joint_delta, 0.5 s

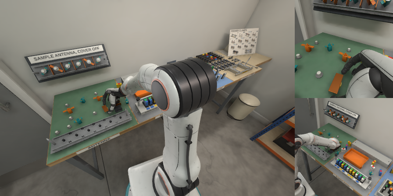R joints -8 9 121 59 35 -64, 579 235 20, -14 46 -88, 96 29 0, 46, tips 30 19 177, 30 115 178, 8 57 91, -14 54 84, -30 54 77. Torso joints 394. Base. Camera 18 131 611, 67 -23 -71, -32 -95 0

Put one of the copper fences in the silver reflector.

R500500500500500500492t500505500i501494501m500500500r500500499l501500501 B500500500
